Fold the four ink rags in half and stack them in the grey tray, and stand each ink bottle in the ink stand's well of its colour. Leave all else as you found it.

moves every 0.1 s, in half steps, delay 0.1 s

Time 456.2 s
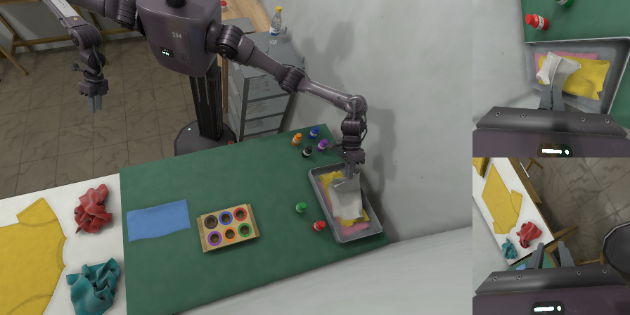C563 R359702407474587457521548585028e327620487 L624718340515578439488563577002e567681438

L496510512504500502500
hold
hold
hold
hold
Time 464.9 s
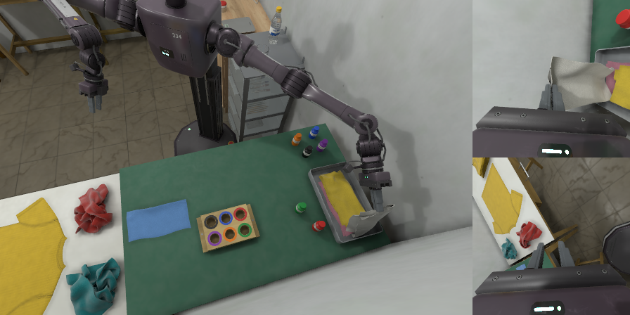C563 R359702407474587457521548585028e327620487 L629690299514541410504591541002e565663414

L499502536506496501500
L495508531506496501500
L494512529507496504500
L494514529509496505500
L494514529510496503500
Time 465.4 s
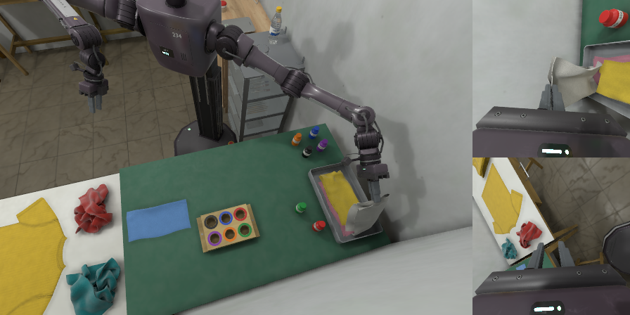C563 R359702407474587457521548585028e327620487 L630693308517547413501588548002e566671422

L495518531510496503500
L495514527508498502500
L496510520506498501500
L497504514504498502500
hold
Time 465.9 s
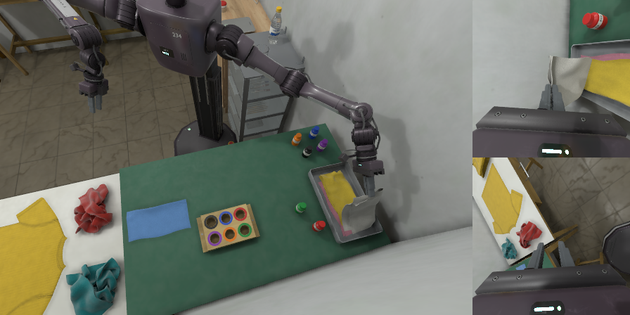C563 R359702407474587457521548585028e327620487 L629697314518554418497584554002e567674425

L498498504502500501500
hold
hold
hold
hold
